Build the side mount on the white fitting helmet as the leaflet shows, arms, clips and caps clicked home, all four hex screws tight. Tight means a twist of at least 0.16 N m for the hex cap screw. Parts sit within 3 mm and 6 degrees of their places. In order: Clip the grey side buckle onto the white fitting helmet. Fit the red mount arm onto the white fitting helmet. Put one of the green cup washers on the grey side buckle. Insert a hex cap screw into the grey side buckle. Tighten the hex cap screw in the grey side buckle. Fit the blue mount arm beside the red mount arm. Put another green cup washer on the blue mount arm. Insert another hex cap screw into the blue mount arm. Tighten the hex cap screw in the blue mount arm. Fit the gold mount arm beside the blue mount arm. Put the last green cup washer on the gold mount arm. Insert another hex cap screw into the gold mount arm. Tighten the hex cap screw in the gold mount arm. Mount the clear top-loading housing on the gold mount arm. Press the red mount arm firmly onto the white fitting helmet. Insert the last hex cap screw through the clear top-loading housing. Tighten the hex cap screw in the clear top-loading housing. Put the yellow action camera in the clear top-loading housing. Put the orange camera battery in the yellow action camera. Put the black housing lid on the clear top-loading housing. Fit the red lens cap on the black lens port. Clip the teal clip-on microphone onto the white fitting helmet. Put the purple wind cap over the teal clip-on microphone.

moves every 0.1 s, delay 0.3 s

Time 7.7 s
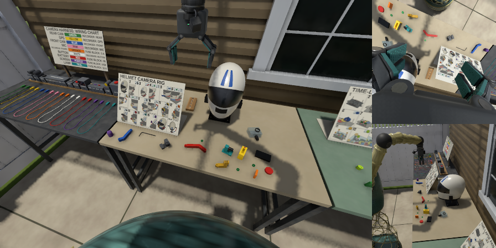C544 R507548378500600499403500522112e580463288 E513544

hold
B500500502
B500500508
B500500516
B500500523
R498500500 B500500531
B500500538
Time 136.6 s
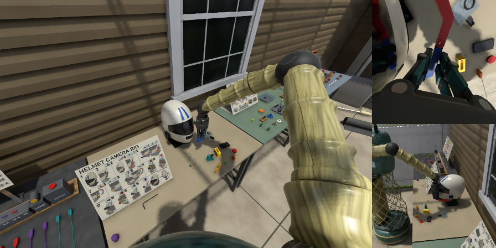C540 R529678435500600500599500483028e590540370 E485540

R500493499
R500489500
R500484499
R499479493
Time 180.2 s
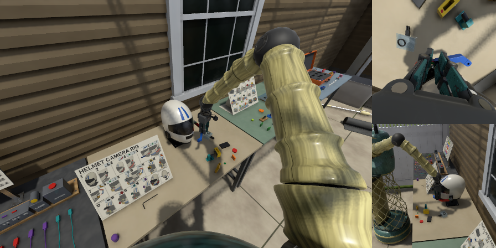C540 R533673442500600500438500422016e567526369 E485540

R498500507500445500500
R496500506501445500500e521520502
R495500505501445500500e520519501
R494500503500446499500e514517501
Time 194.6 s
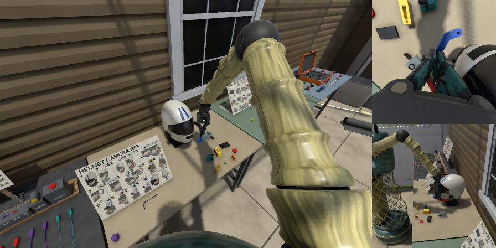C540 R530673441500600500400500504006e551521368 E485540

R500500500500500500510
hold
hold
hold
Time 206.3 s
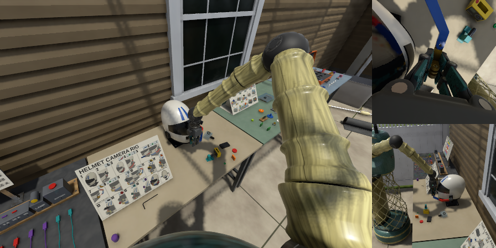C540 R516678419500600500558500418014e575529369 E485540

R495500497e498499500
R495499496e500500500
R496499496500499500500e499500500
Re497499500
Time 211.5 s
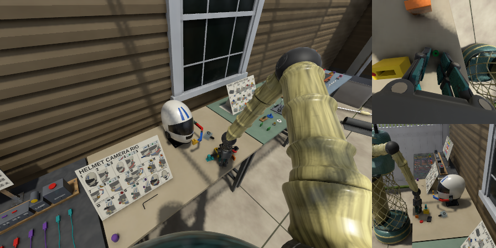C540 R565710401500600500491500400026e589538369 E485540

R499500500
hold
hold
hold
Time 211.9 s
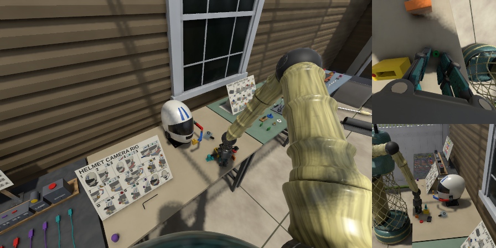C540 R565710401500600500491500400026e589539369 E485540

R500501499
R500501499500500500484
hold
hold
hold
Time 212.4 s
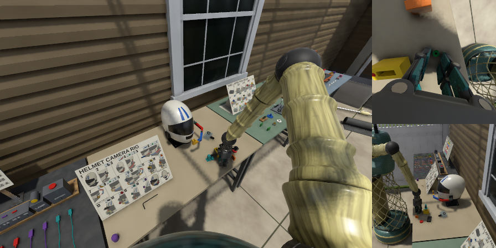C540 R565710401500600500491500400026e589538369 E485540

hold
R500501500500500500497
R500501500500500500497
R500501500500500500497
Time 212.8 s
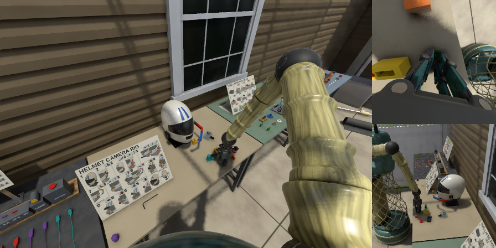C540 R565710401500600500491500400013e589538369 E485540

R500501500500500500497
R500500500500500500497
R500498500500500500497
R500494500500500500497
R501486498500504500497
R503479497500509500497
R504472497500517499497
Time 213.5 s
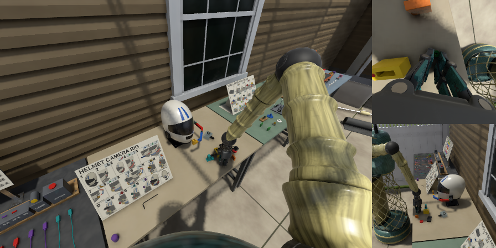C540 R565709400500600500491500400013e589538369 E485540

R504468497500525499506
R501465501500532499500
R496463505499537499500
R488462513499539498500e485472490
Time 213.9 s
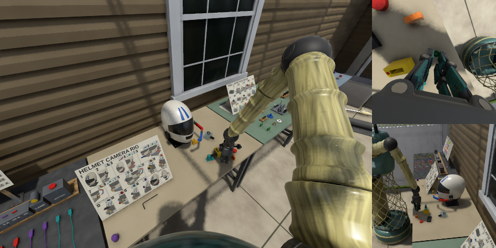C540 R566701400501600500477500403013e589530366 E485540

R480462520500539499500e479475492
R473464526500539499500e472478495
R468467530501538500500
R463472532501539500500
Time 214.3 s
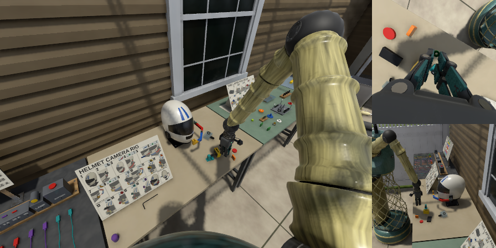C540 R563683403502600499425501434012e583516362 E485540

R461477532501539500500
R459486529501538501500
R458493526502538501500
R463500522502534501500
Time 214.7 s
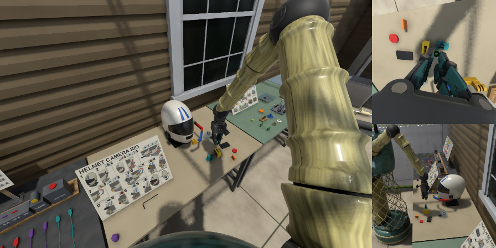C540 R549670417502600498401502488012e569508360 E485540

R470505516502528501500
R478506511501521501500
R487505506501513501500
R494502502501506501500
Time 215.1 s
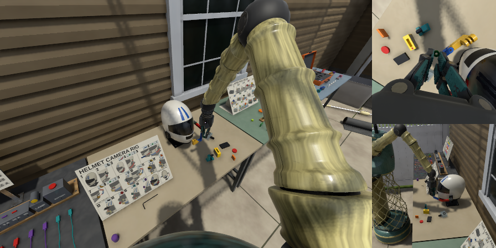C540 R532668428501600499409501542012e549510362 E485540

hold
hold
R500500500
hold
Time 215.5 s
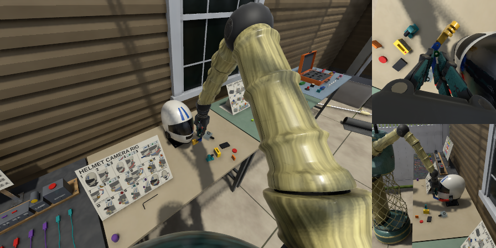C540 R527669430500600500418500557012e541513363 E485540

hold
R500500499
hold
hold
R500500500
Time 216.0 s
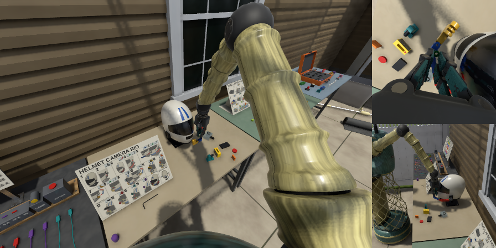C540 R527670430500600500418500557012e541513363 E485540

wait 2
R499500499
R499501499
R498502498
R498503497
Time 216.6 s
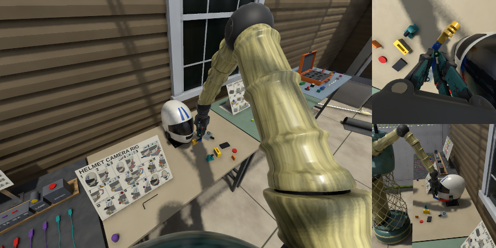C540 R527670430500600500418500557012e541513363 E485540

R498504496
R498504496
R498504497
R498503497
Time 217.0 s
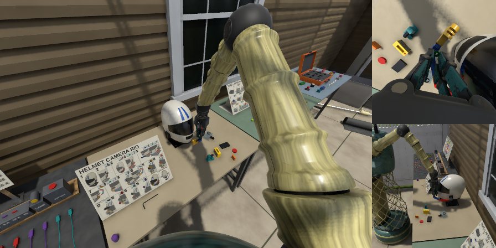C540 R527671429500600500418500557012e540513363 E485540

R498504497500501500500
R498504498
R499505498e502503502
R500505499e502503502
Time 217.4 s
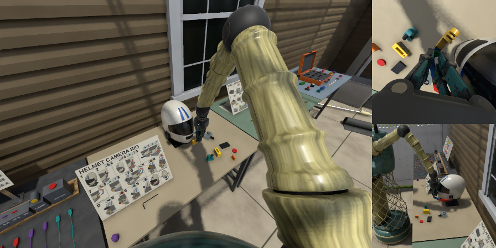C540 R526673428500600500418500557012e540514363 E485540

R500504500e500503501
R500503500e500502501
R500500500
hold
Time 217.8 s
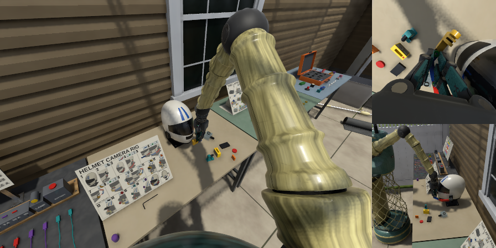C540 R526675427500600500418500557012e539515364 E485540

R500500500
hold
hold
hold
R500500500501500500511
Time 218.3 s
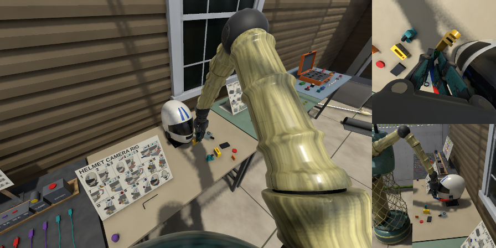C540 R526675427500600499418500557012e540515364 E485540

hold
hold
hold
R499499500
R499498500
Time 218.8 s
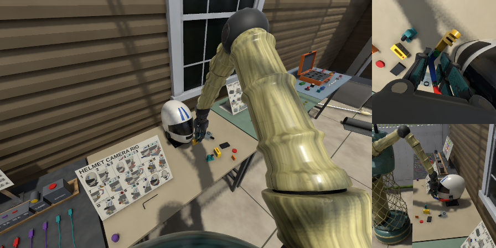C540 R526675427500600500418500557023e539515364 E485540

R500495500
R500492499
R499488497
R497483492
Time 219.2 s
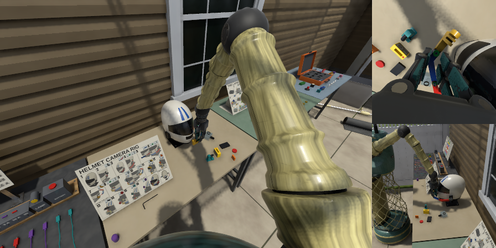C540 R525675427500600500418500557024e539515364 E485540

R493476485499499500500
R487470476
R481466470499499500500
R473463467498499500500
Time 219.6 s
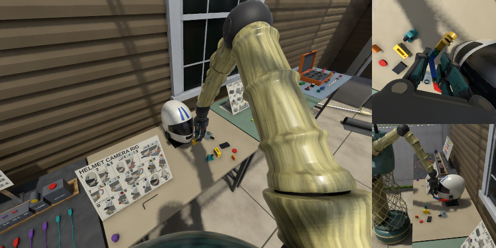C540 R525670426500600500418499557024e539510361 E485540

R464464471498500500497
R456469480498501501500
R448476490
R444485501498502500500e470500491
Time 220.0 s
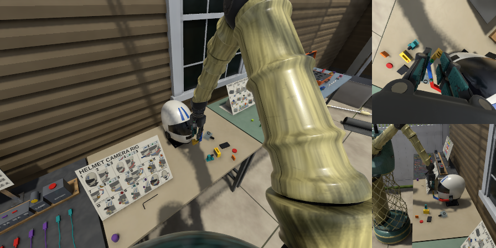C540 R517655414499600499417500556024e535496351 E485540

R442494510499504500500
R442504518499504501500
R443512524500504501500
R447520527500505500500
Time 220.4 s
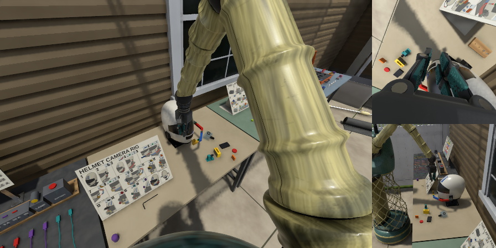C540 R495644409499600497418501557021e522490343 E485540

R451526529501505500500
R454531530501505500500
R457536529501506500500
R460540528502506501500
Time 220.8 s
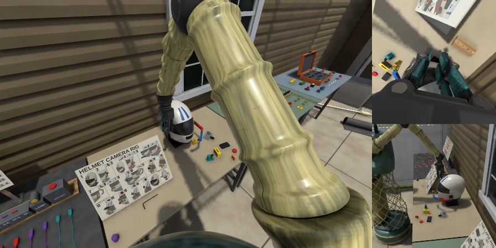C540 R471648419499600496422502563021e506502346 E485540

R462544527502506501500e480559516
R466546526502506500500e489563519
R471547524503506500500e489563515
R476543521503506500500e489559509
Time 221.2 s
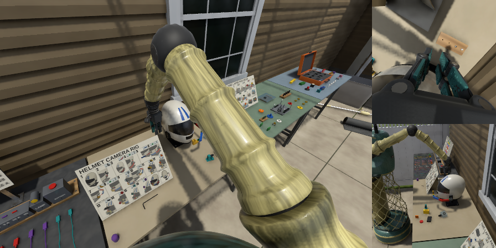C540 R452663432500600497428502569021e492525353 E485540

R481535515502505500500e492549504
R488523510502503501500e494533502
R494514507
R498506504
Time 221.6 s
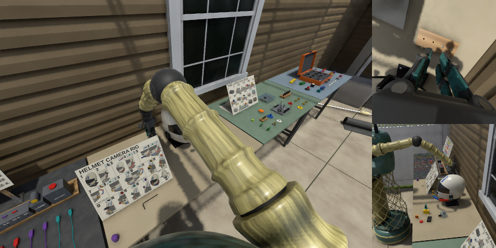C540 R439683442501600498435502576021e487553359 E485540

R500501501501501500500
hold
hold
R501503500
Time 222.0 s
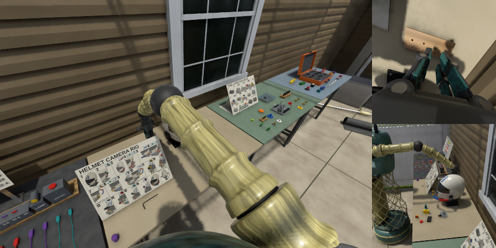C540 R435690445500600500437500577021e485564360 E485540

R503507500
R503512500
R503515500
R502518500
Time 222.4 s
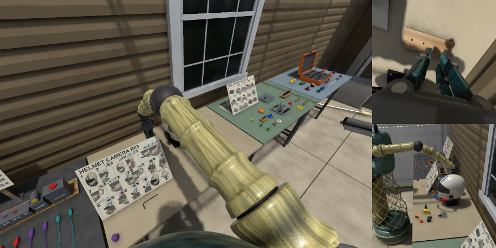C540 R435691445500600500437500578021e485564360 E485540

R501518500
R501517499
R500513500
R500509500
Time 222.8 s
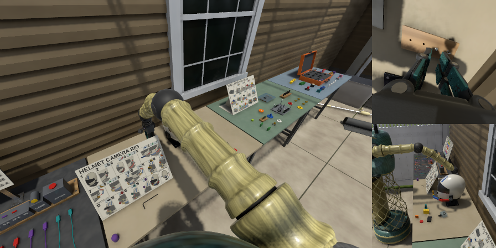C540 R437697446500600500437500578021e485569361 E485540

R500506499
R500502500
R500501500500501501500
hold
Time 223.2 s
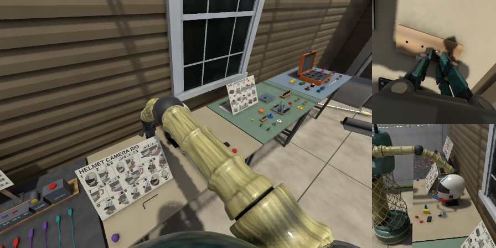C540 R437703445501600500437500578021e485575361 E485540

R500500500500500500479
hold
hold
R500499499
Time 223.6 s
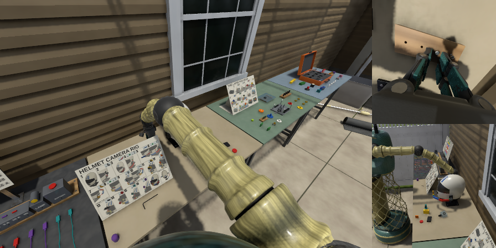C540 R437704446500600500438500579021e486575361 E485540

hold
hold
hold
hold
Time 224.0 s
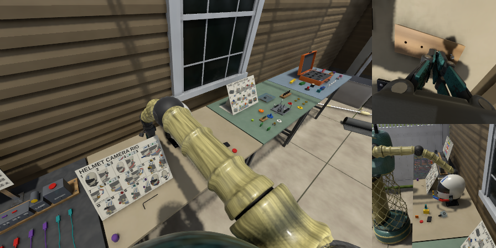C540 R437704446500600500438500578007e486575361 E485540

hold
R500497500
R500494500
R500489500
